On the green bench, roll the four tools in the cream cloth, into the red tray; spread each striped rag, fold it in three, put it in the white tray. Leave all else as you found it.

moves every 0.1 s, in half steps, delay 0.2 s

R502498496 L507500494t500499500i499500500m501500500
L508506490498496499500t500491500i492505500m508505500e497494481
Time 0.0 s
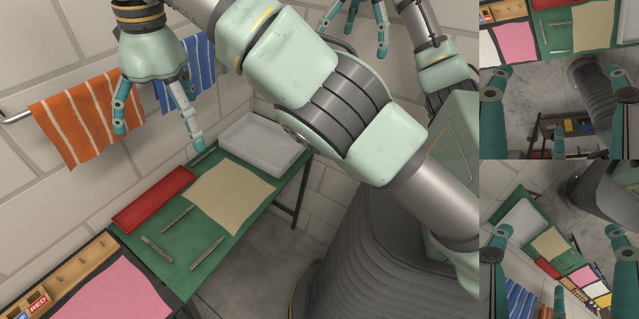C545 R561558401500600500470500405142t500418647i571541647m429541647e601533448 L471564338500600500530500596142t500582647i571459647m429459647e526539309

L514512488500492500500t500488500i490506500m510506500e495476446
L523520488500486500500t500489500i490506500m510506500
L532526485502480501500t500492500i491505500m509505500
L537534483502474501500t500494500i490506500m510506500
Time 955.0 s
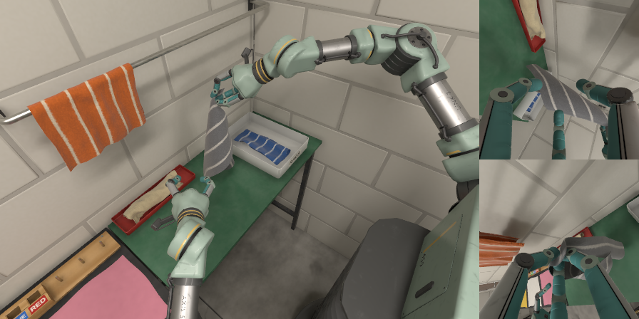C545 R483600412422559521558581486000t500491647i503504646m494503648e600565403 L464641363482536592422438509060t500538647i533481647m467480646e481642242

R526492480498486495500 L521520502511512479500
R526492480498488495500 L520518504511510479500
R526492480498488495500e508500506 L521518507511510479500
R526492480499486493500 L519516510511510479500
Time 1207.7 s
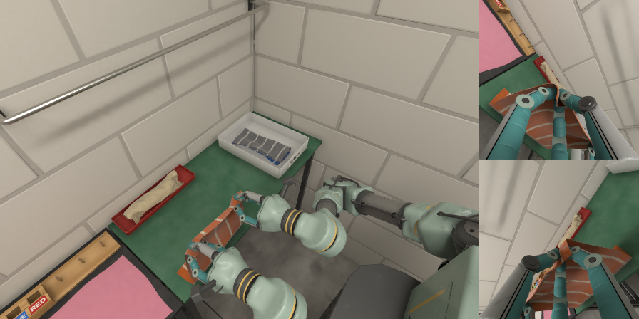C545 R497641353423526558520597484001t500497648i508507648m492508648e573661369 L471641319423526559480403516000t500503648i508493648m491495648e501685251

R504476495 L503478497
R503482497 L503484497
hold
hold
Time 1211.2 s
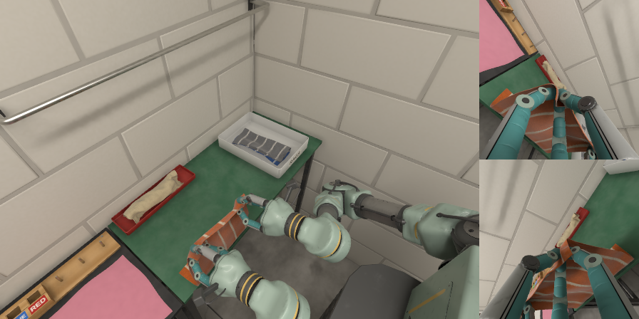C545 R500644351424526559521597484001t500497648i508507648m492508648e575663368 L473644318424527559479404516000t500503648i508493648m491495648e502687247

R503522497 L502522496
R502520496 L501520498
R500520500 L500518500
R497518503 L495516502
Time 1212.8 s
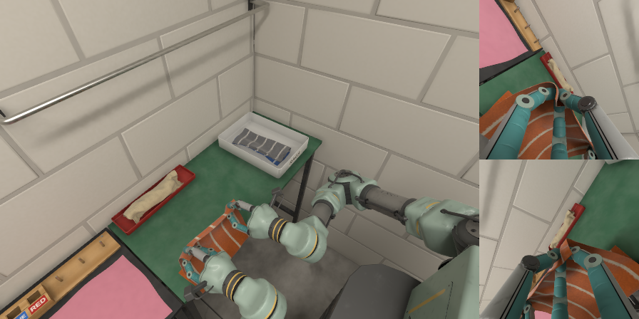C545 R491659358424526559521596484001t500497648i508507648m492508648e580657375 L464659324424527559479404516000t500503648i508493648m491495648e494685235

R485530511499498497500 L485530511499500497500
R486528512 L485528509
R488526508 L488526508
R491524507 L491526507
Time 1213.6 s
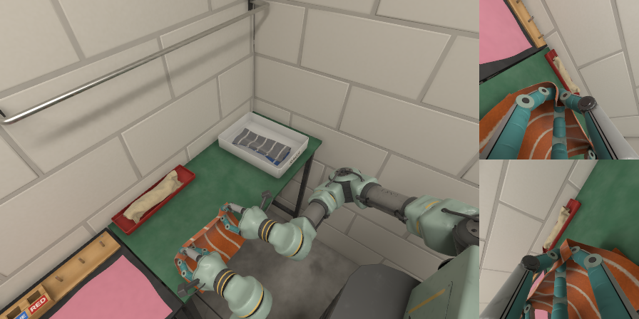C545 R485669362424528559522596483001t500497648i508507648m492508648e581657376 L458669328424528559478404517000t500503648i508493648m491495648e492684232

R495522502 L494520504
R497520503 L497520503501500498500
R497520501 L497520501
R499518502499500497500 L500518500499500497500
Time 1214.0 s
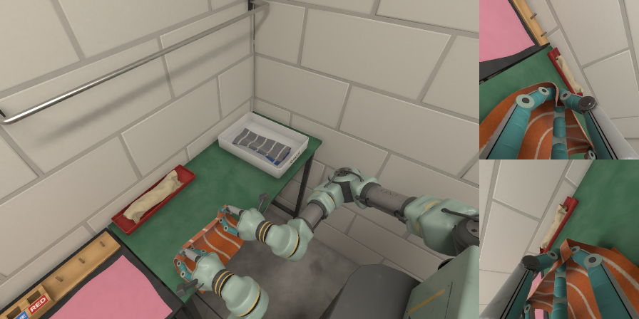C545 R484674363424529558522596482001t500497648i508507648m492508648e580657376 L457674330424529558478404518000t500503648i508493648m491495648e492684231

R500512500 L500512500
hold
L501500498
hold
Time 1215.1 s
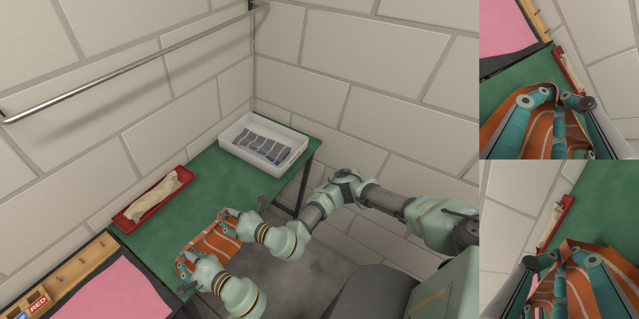C545 R484678363424529558523596482001t500497648i508507648m492508648e581658375 L456678330424530558476405518000t500503648i508493648m491495647e492685230

R509522495 L509520495502500501500
R509520495 L510520496502500501500
R509518493501500503500 L509518493501500503500
R511518494 L509518493501500503500
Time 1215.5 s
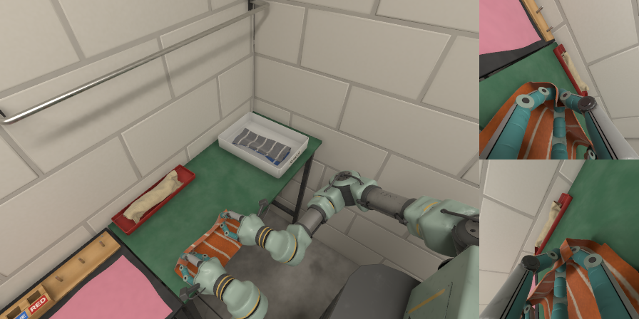C545 R485682363424528559522596483001t500497648i508507648m492508648e582660374 L458682329424529559477404517000t500503648i508493648m491495648e493686228

R514518493 L512518492
R514516493504500502500 L515518491501500503500
R515518489 L515518489503500503500
R518518488503500503500 L516516487
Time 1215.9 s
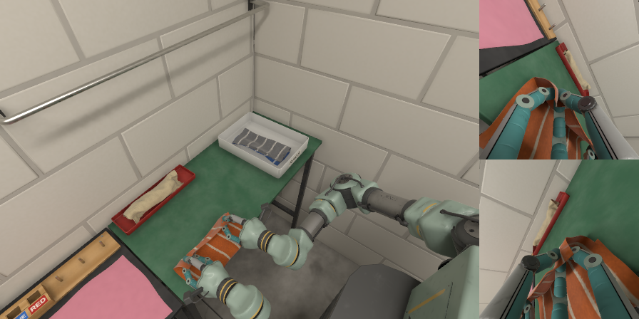C545 R487686362424527559521596483001t500497648i508507648m492508648e584662373 L460686328424527559479404517000t500503648i508493648m491495648e495688226

R519516486 L519516486
R521514487501500503500 L519514486502500501500
R519512486501500503500 L519512486501500503500
R518510488 L518510488503500503500
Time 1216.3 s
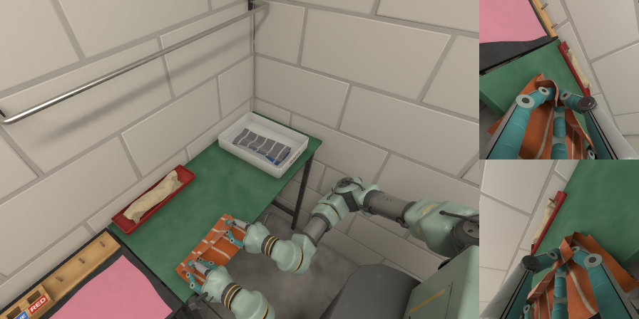C545 R489688360423525559520597485001t500497648i508507648m492508648e586665372 L462689327424526559480403516000t500503648i508493648m491495648e497689224

R516508487 L518508488
R515506489502500501500 L515506489
R515504489 L514504488
R515502491 L513504490
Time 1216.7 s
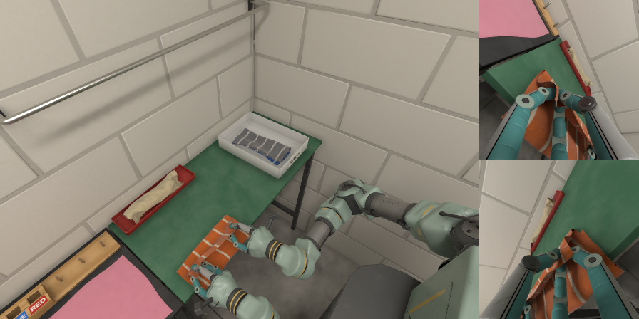C545 R492691358423524559519597485001t500497648i508507648m492508648e588667371 L465691325423524560481403515000t500503648i508492648m491495648e499691222

R515502491501500503500 L515502491
R515502491e503502499 L515502491501500503500
R513502490 L513500490
R513502490 L511502489
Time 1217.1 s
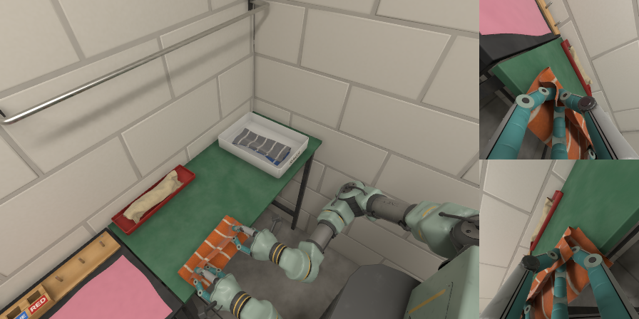C545 R494692357423523559518597486001t500497648i508507648m492508648e589669370 L467692323423524560481403514000t500503648i508492648m491495648e500691220

R511500489502500501500 L511500489
R511500489 L510500491
L509498495
hold
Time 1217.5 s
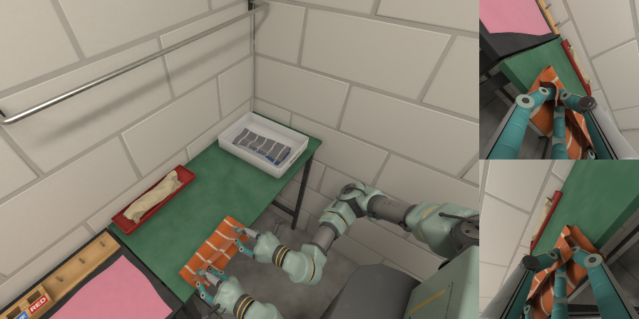C545 R496692355423522560518598486001t500497648i508507648m492508648e590670370 L469692322423523560482403514000t500503648i508492648m491495648e502692219

R503498499 L503498499502500501500
hold
hold
hold
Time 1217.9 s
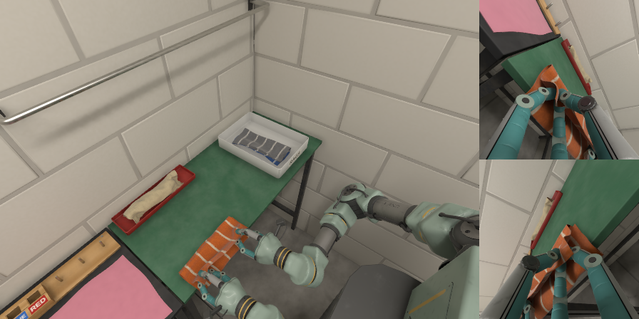C545 R497692355423522560517598487001t500497648i508507648m492508648e590670370 L470692321423522560482403514000t500503648i508492648m491495648e502692218

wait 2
R501496498m521485484 L501496498t500481488i478516484
R501494498t500511492i484489488m514489489 Lt500490492i485512489m516509489
Rt500495497i499497495m501497495 L501494498t500506497i499504496m502501496
R503494499t500484499i509503499m491502499 Lt500516499i509497499m492495499
R503494499t500483500i510504500m489504500 Lt500517499i511495499m491492499
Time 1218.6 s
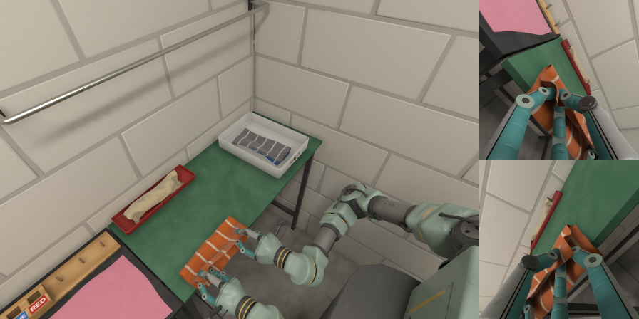C545 R497692355423522560517598487002t500495647i509506647m492507647e590670370 L470692321423522560482402513001t500506647i508494647m490497647e502692218

Rt500484501i510506501m489505502 L501496498t500515500m490492501
R501494498498500499500t500494500i505503500m495503501 L501494498t500506500i505497501m495496501
Rt500499500 L502494496t500500501m498499501
R502494501t500502500 L502494496t500498500
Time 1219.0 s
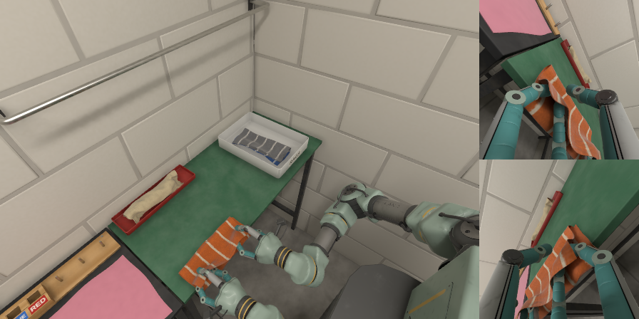C545 R497692355423522560518598486028t500477647i518511646m481511647e590670370 L470692321423522560482402513028t500523646i518490646m481489646e502692218

R504494502 L500496496498498499500
R504494502 L500496496
R504494502 L500494496
R504496502 L498494495
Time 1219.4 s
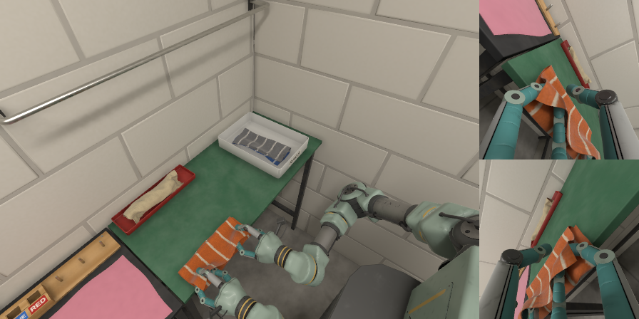C545 R497691355423523559518597486027t500479647i519511646m481511647e590669370 L469691321423523559482403514027t500521646i518489647m481489647e502692219

R505496504 L498496495
R505496504 L496496494
R507496505 L497496492
R507496505 L495496491
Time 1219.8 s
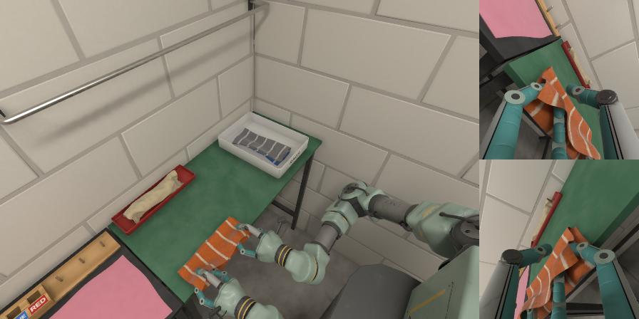C545 R498691356423523559518597486027t500479647i519511646m481511647e591669371 L469691320423523559482403514027t500521646i518489647m481489647e502692218

R508496506 L495498491
R508496508 L495498491
R508496508 L494496489
R509498510 L494496489
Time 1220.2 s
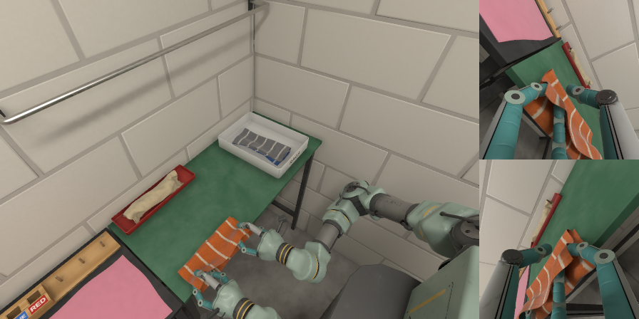C545 R499691357423523559518597486027t500479647i519511646m481511647e592668372 L468691319423523559482403514027t500521646i518489647m481489647e501692217

R511498511 L493496486
R512498512 L491498485
R512496514 L491498485
R512496514 L489498485
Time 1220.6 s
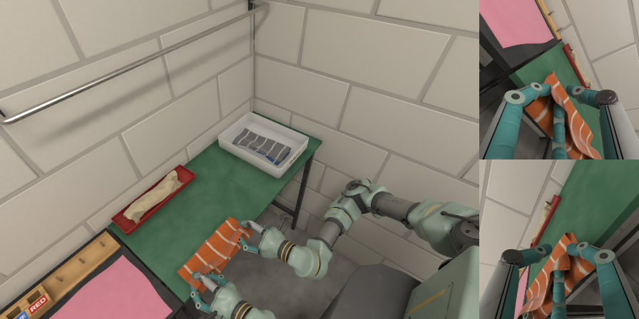C545 R500691359423523559518597486027t500479647i519511646m481511647e594667373 L466691317423523559482403514027t500521646i518489647m481489647e500691214

R512496514 L490496483
R513498514 L488496482
R515498515 L488498482
R516498518 L488498482
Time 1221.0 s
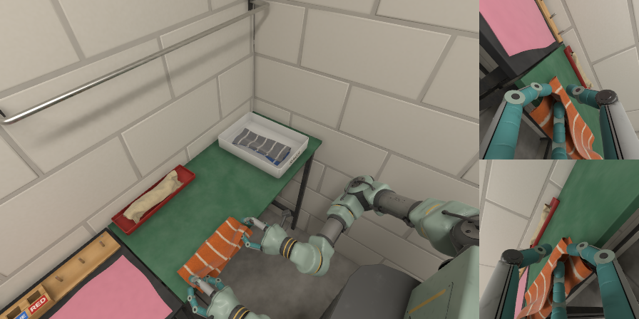C545 R502691362423523559518597486027t500479647i519511646m481511647e597666375 L464691314423523559482403514027t500521646i518489647m481489647e499690212

R516498518 L487498479
R516498520 L485496479
R516498520 L485496479
R517496520e515480515 L485498479
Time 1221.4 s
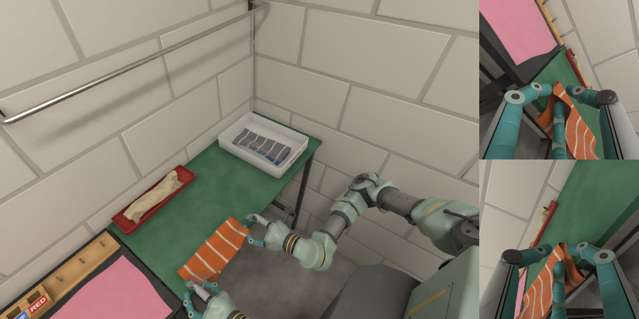C545 R505691365423523559518597486027t500479647i519511646m481511647e600664377 L462691311423523559482403514027t500521646i518489647m481489647e497689208

R517496520 L485498479
R513496514 L491498485
hold
L500498496
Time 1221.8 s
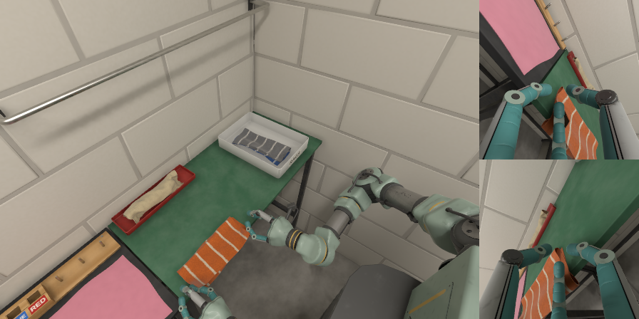C545 R507691369423523559518597486027t500479647i519511646m481511647e603661379 L459691308423523559482403514027t500521646i518489647m481489647e495687204

hold
hold
hold
hold
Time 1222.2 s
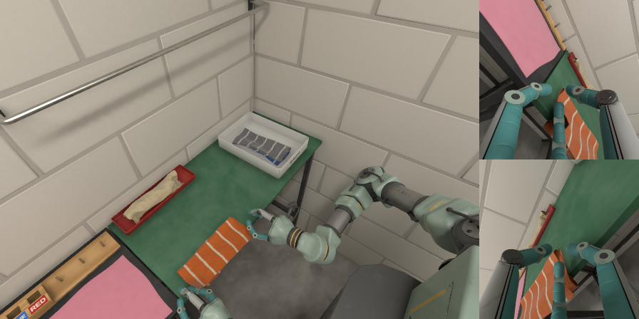C545 R508691369423523559518597486027t500479647i519511646m481511647e604661379 L459691308423523559482403514027t500521646i518489647m481489647e495687204

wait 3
R504498502 L497496492
R505498504 L491498485502502501500
R508498508502500501500 L486498481e483484480
R506498507 L486498481e482484481
R507498505 L491496485
L494498489
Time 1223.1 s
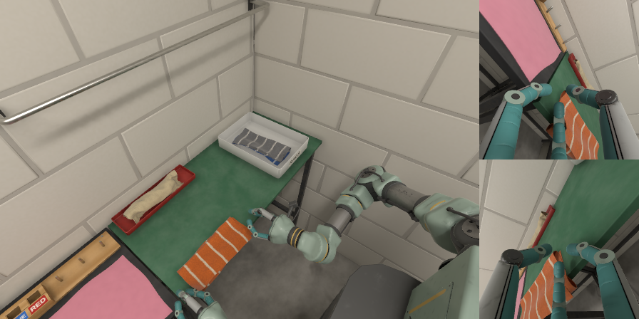C545 R508691370423522560518598487027t500479647i519511646m481511647e605660380 L457691305423522560482403514027t500521646i518489647m481489647e493685201

R507498499501500503500 L502500490503500503500
R509500495503500503500 L506502492
R509502493505500504500 L508502492503500503500e495494496
Le480484500
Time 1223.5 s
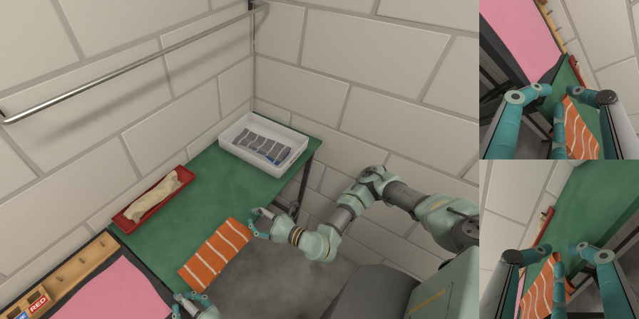C545 R509691370423521560517598487027t500479647i519511646m481511647e606660380 L457691304423521560483402513027t500521646i518489647m481489647e493685199

Rt500498500i501501500m499501500 L503496499501500503500t500502501i501499500m499500500e470478505
R507500494501500503500t500489500i509505500m491505500 L507500494501500503500t500511501i509495500m492495500e478484501
R515504489503500503500t500482500i515508500m485509500 L515506489503500503500t500518501i515491500m485491500
R523510481504500506500 L523510481504500506500t500515500
